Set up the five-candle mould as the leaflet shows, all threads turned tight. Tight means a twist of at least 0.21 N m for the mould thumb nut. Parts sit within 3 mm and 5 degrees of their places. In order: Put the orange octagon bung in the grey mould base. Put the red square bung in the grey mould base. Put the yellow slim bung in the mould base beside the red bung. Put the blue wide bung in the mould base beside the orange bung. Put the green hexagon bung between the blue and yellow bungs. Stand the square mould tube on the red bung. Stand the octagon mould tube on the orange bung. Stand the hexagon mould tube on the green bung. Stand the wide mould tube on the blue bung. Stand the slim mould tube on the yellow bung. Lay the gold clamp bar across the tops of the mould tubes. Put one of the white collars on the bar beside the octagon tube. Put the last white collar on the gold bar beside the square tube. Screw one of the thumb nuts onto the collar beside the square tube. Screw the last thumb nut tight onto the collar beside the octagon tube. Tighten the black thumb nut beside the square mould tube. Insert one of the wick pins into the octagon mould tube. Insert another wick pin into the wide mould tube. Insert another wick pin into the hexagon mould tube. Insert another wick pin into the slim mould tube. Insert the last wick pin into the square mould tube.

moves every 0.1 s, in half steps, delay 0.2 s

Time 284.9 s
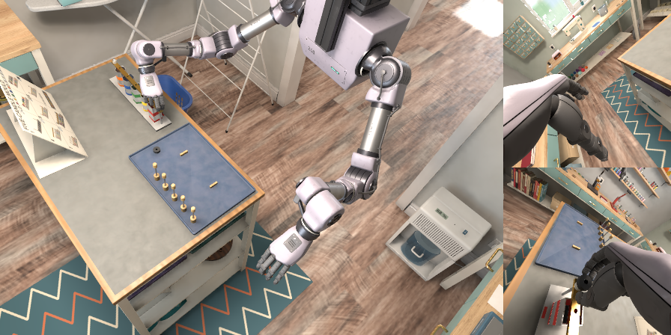C554 R431789529498600500545500411032t515523624i523570625m505569625r489540566l473538559e495741569 L543750351500600500581500559096t515512623i526395624m505394625r484394622l460398603e611744414

Ri500496500m500499500
Rt500501500i500499500m500498499
R500500500500504500500t501506498i500497499m500495498r500500499l500500499
R500500500500528500500t501511497i500495498m500493497r500500497l500500497
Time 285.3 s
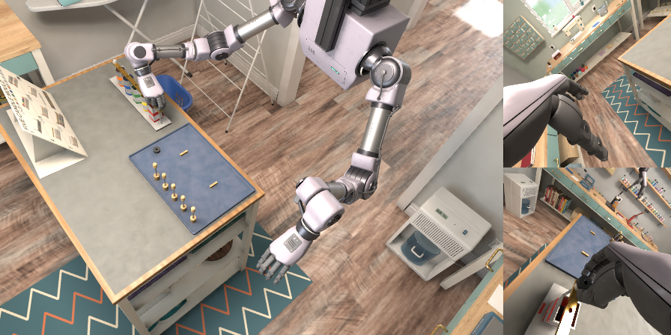C554 R431789529500600500560500420025t515527624i522567626m505566626r489540566l473538559e491737562 L543750351500600500581500559096t515512623i526395624m505394625r484394622l460398603e611744414

R500500502500556500500t501509498i500496499m500495498
R502500502500580500500t501510498i500495499m500494498r500500497l500500498
R502500502500598500500t501511498i500494499m500493498r500500497l500500498
R502500500498606500500t502512497i499493498l500500498
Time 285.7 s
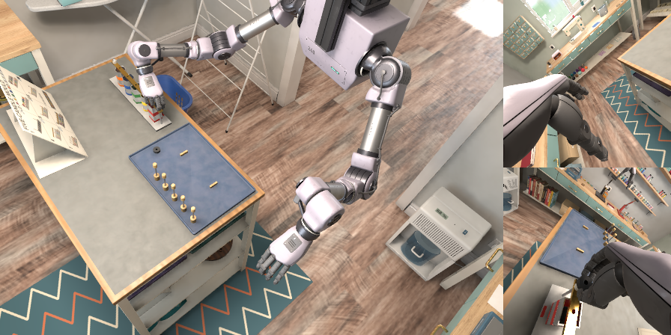C554 R431789529500600500542500409023t515528624i522567625m505565625r489540563l473538557e495741569 L543750351500600500581500559096t515512623i526395624m505394625r484394622l460398603e611744414

R502500500498608500500m500492497r500500497l500500498
R502500500498608502500l500501498
R502500498500610502500r500501497l500501498
R502500498500608502500l500501498
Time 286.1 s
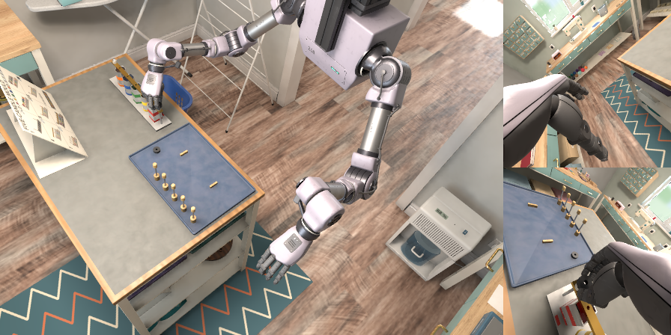C554 R431789529501600501468501405022t515529624i522566625m505565625r489540560l473538555e509751585 L543750351500600500581500559096t515512623i526395624m505394625r484394622l460398603e611744414

R500500498500610502500
R500500498500608500500r500501499l500501498
R500500498500610500500
R500500498502610500500
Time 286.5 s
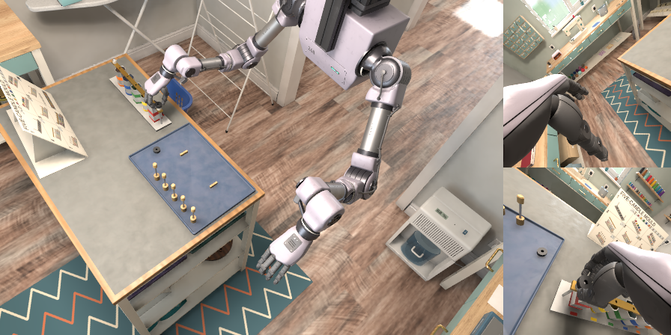C554 R431789529500600500409500458022t515528624i522566625m505565625r488541557l473539552e522761576 L543750351500600500581500559096t515512623i526395624m505394625r484394622l460398603e611744414

R500500498502610500500t502513497r500501499l500501500
R500500498502610500500
R500500498502610500500
R498500496504610500500
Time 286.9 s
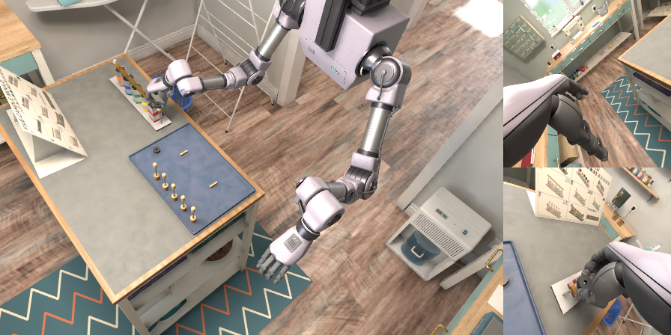C554 R431789529501600499407501537022t515528624i522566625m505565625r488542556l472540551e525762555 L543750351500600500581500559096t515512623i526395624m505394625r484394622l460398603e611744414

R498500498502608500500t501510497i500495499m500495498
R498498498502592500500t501503500i500499500m500498500
R500498498502570498500t501500500i500501500m500501500
R500498498502538498500t501500500i500501500
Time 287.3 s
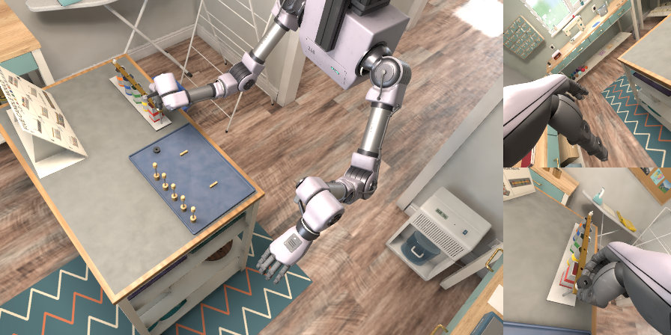C554 R431789528500600499463501593022t515528624i522566625m505565625r488543556l472541551e514753538 L543750351500600500581500559096t515512623i526395624m505394625r484394622l460398603e611744414

R500500500500504500500t501499500i500501500
R500500500500474500500i500501500m500500499
R500500500500450500500t500497500i500503500m500502500
R500500498500424500500t500496500i500504500m500505500
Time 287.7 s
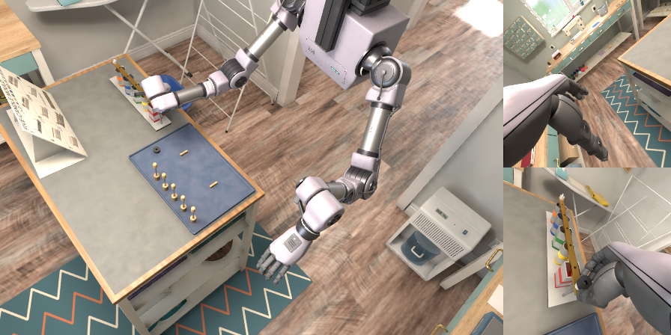C554 R431789528500600500493500600026t515527624i522568625m505567625r488543556l472541551e508747534 L543750351500600500581500559096t515512623i526395624m505394625r484394622l460398603e611744414

R502502500500402500500i500502500
R502502502500396500500m500503500r500499502l500499502
R502500502500394500500t500499500m500501500r500499505l501498505
R500498502500392502500r500499505l501498506
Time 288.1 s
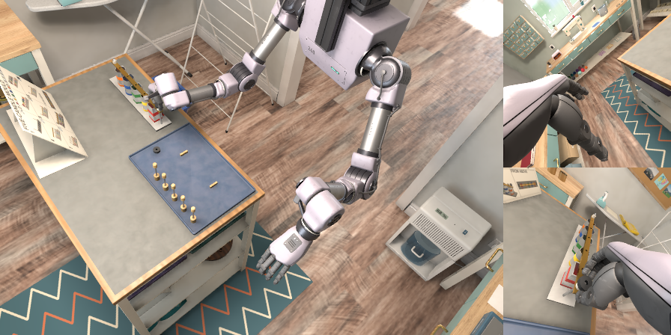C554 R431789528500600500442500581033t515523625i523571625m505571625r488543556l472541551e518757542 L543750351500600500581500559096t515512623i526395624m505394625r484394622l460398603e611744414

R500500502498392502500r500499506l500498505
R500500500498394500500i500501500r500499505l500499503
R500498500498394500500r500499504l500500502
R500498502498390500500
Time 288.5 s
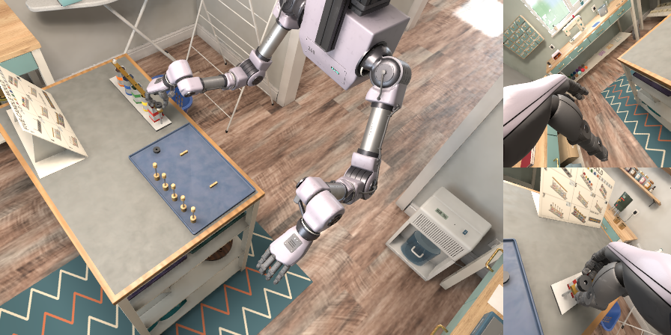C554 R431789529500600501401500513034t515522625i523571625m505572625r489541561l473538557e526763560 L543750351500600500581500559096t515512623i526395624m505394625r484394622l460398603e611744414

R500500502498390498500r500500501l500500501
R500500502498394498500r500500501
R500498502498396498500
R498498502498396498500
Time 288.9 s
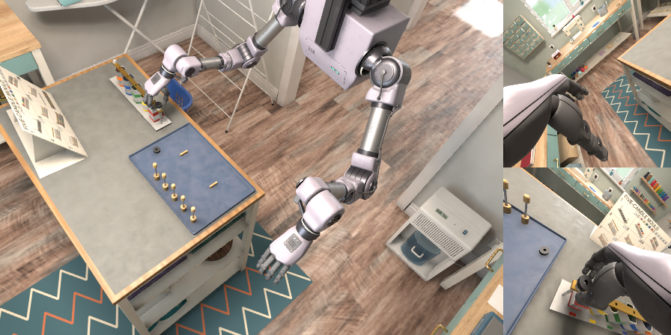C554 R431789529500600501423501437035t515522625i523572625m505572625r489540565l473538559e519758581 L543750352500600500581500559096t515512623i526395624m505394625r484394622l460398603e611744414

R496498502498394498500
R498498502498392498500
R498498500500396498500t500502500i500499500m500498500
R500498498500412496500t500505500i500496500m500495500
